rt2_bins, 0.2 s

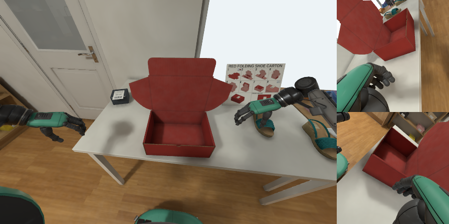R 511 -319 948, -1 1 -100, 3 100 1, 92, tips 15 -7 125, 21 100 125, 4 100 126, -12 101 122, -27 98 106. L 340 451 961, 5 -7 -100, -51 86 -9, 66, tips 14 -6 124, 21 -87 125, 4 -87 125, -13 -88 121, -28 -89 109. Base. Head 7 39. Camera 116 14 1358, 72 9 -69, 12 -99 -1

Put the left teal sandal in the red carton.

0 128 128 128 128 128 128 11 128 128 128 128 128 128 128 128 128 128 128 128 128 128 128 128 128 128 128 128 128 79 128 128 128 128 128 128 128 128 128 128 128 128 128 128 128 131 102 128 128 128
